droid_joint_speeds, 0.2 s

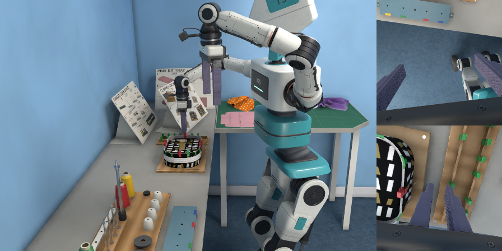R joints 100 71 -111 107 90 -78 49, 418 -375 92, -1 0 -100, -24 -97 0, 21. L joints 150 43 -124 76 -53 111 -153, 430 329 463, 0 0 -100, 0 -100 0, 128. Torso joints 376. Base. Camera 705 1496 790, -15 -93 -34, -98 18 -4

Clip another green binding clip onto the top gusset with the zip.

[-0.05, 0.15, -0.21, -0.17, -0.08, 0.23, -0.18, 0.84, 0.00, 0.00, 0.00, 0.00, 0.00, 0.00, 0.00, 0.00, 0.000, 0.000, 0.000, 0.00]
